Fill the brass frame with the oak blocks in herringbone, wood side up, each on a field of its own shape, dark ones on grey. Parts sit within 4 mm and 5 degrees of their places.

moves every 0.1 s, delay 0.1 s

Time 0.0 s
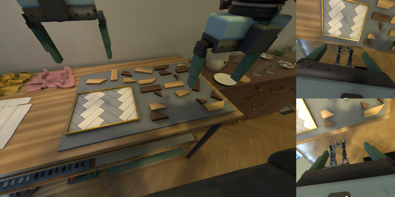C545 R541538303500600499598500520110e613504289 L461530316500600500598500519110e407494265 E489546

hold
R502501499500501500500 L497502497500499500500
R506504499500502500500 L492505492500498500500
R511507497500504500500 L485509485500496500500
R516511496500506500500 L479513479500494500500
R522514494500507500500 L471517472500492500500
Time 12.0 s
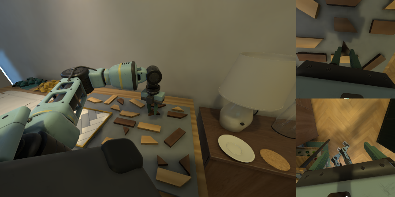C531 R592576170500600500501500400110e573547100 L499593366500600500586500449026e421542348 E555532

L437500509500531501500
L438500509499530500500
L437500509499530501500e457516468
L437500509500531501500e462518468
L437501508500531500500e465517466
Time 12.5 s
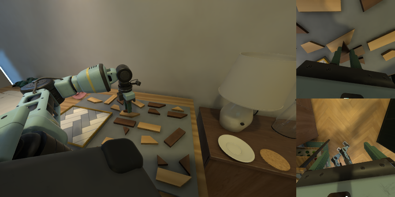C531 R592576170500600500501500400110e574547100 L465593371501600500545500411026e397551332 E555532

L437501509500531500500e470511467
L439500509500530501500e474500470
L445500508500527501500e477491473
L454500506500523501500
L464501505500518500500
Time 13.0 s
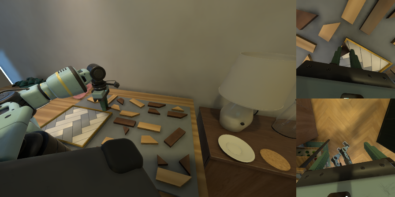C531 R592576170500600500501500400110e574547100 L433593375500600500493500400026e384551317 E555532

L474503504500513500500
L484502503500509501500
L491502501500505501500
L495501500
L498501500501501500500
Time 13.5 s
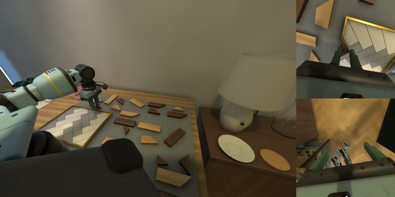C531 R592576170500600500501500400110e574547100 L422594376500600500474500403026e381551313 E555532

hold
L501500500500500500500
hold
hold
hold
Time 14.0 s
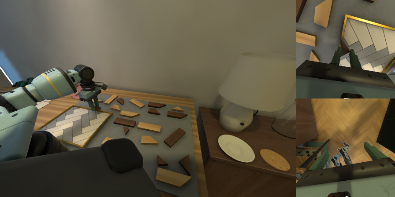C531 R592576170500600500501500400110e574547100 L422594376500600500474500403026e381551313 E555532

L500503500500500499500
L501507500
L501511500499500499500
L500514500
L500511501
L500507502
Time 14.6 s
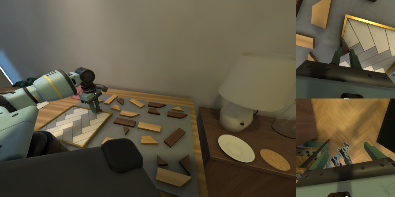C531 R592576170500600500501500400110e574547100 L423599376501600499474499403026e381552312 E555532

hold
hold
hold
L500500500500500500510
L500500500500500500507
